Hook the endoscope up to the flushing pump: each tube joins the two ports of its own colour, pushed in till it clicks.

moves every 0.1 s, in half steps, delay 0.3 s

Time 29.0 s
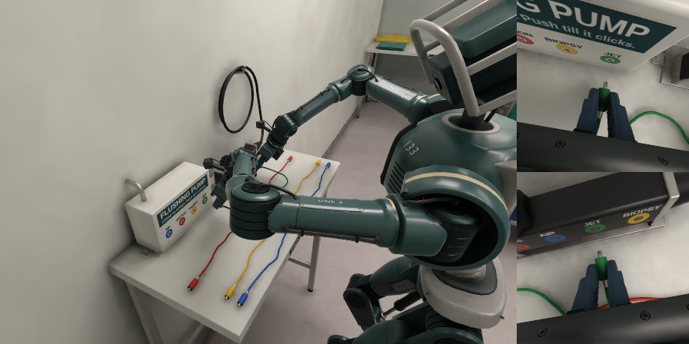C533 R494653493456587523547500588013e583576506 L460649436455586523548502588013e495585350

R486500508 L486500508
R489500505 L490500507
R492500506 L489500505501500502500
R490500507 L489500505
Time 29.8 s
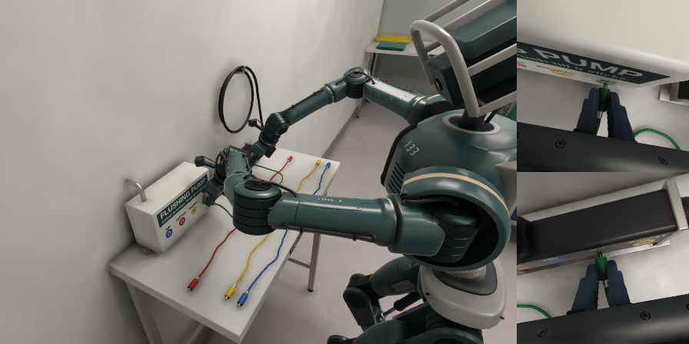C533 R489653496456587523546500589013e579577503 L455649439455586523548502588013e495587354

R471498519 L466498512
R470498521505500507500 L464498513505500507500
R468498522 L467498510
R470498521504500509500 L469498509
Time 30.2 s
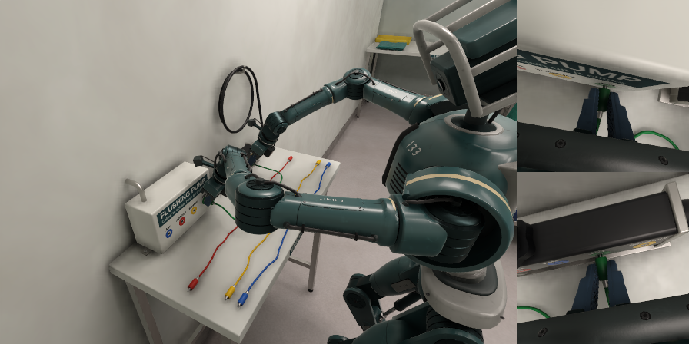C533 R488653496457588522546500589013e578578503 L454649440455587522548502588013e496588356

hold
R475498517
hold
hold
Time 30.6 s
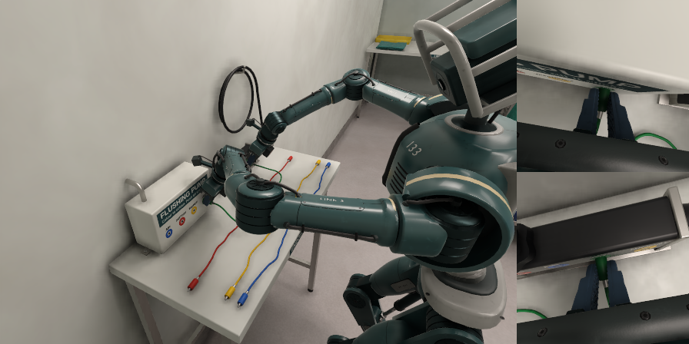C533 R487653496456587523546500589013e578578502 L454649440456587523549502587013e496588356

R485498511502502506500e498502501 L478498505503498507500e500490500
R493500505e505492502 L490498502502498506500
R500500500502500504500 L499498498502498504500
R506500498500500500500 L505498496501498502500
R506500498 L505498496
hold
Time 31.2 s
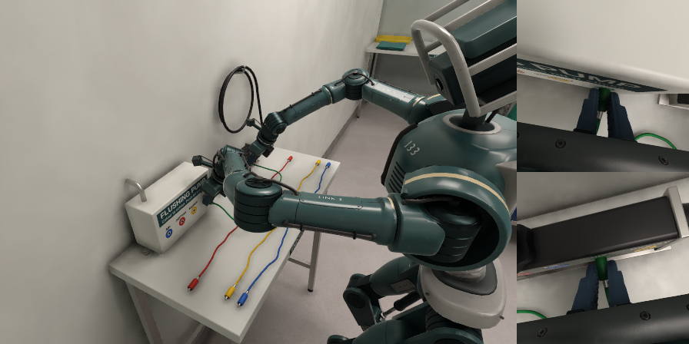C533 R487653496456587523546500589013e579577503 L454649440455586523548502588013e495587355

hold
R502498499500500500500 L502498499500500500500 B500500500
hold
hold
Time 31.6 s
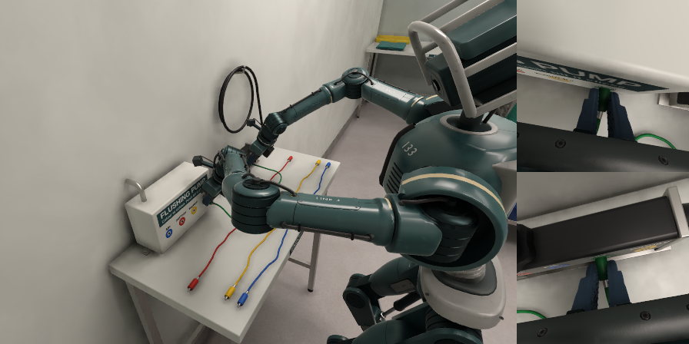C533 R487653496456587523546500589013e579577503 L454649440454586523548502588013e495587355

hold
R502498499500500500517 L502498499500500500517
hold
hold
hold
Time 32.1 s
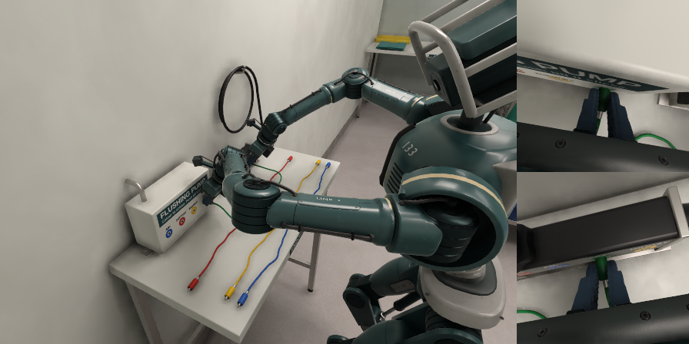C533 R487653496456587523546500589013e579577503 L454649440455586523548502588013e495587355

R506494498500500500504 L505494496500500500504
R518480492500502500500 L518474486
R526468489500508500500 L525458476500494500500
R526466495500522500500 L518460466497480499500
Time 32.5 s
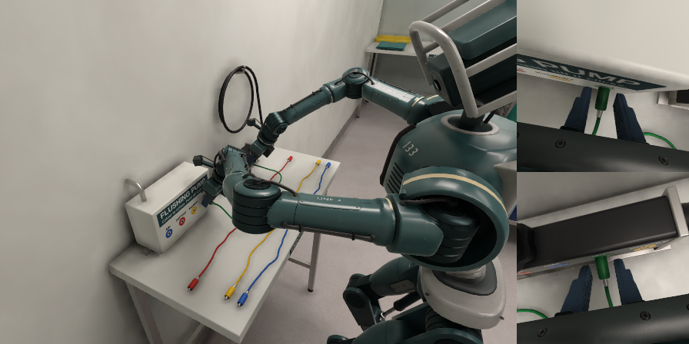C533 R487653496456587523546500589034e579576503 L454649440455586523548502588034e495586354

R525474502499532498500 L511472460497468499500
R525480507499536498500 L505478455500462500500
R528482510500536500500e502478495 L501484452500462500500
R530484514500534500500 L498488449499464498500e500486485
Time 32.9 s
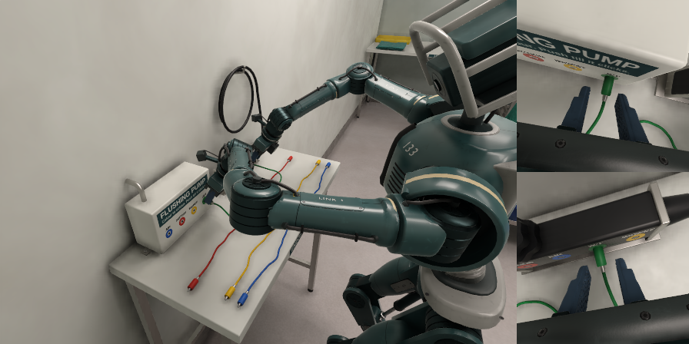C533 R493646495459587528556500583034e582572504 L458641434452586518539502592034e495582350

R531488517500534500500 L495492448499464498500e500488485
R530492520500536500500 L493496448500462500500e500492485
R531494522500536500500 L495498448498462501500
R529496522500534500500 L495500448497464499500
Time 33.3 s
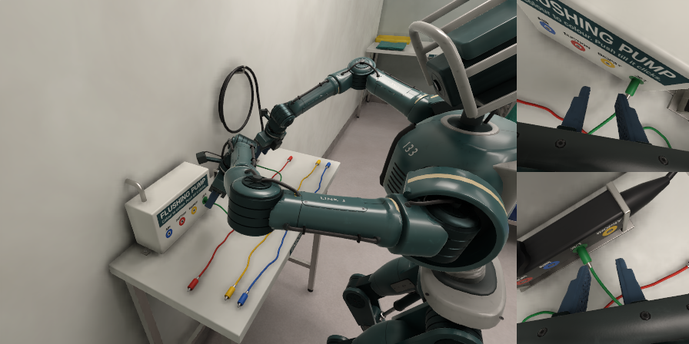C533 R499642498468587538576500565034e583568504 L458638423449586505512501599034e495579345

R530500524500534500500 L495500448499464498500
R532502524499536498500 L495502448500462500500
R531502522499536498500 L495502448500462500500
R529502522500534500500 L495502448500464500500
